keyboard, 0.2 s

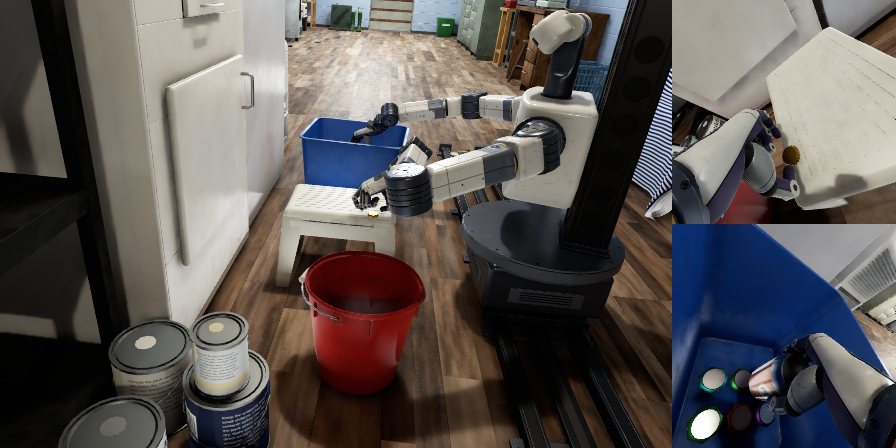R 134 642 1948, -5 100 5, -77 -7 63, 65, tips 15 10 125, 21 95 127, 4 86 126, -12 86 122, -28 101 104. L 140 609 1310, 0 100 -1, 100 0 -2, 29, tips 16 -16 107, 16 -77 108, 6 -44 74, -10 -40 66, -21 -39 59. Base. Camera 890, 2 45 89, 100 -5 0

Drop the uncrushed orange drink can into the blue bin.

R> z16 thumb 0 -13 0 index 0 6 -1 middle 0 11 0 ring 0 10 0 little 0 2 -1 L> f11 x1
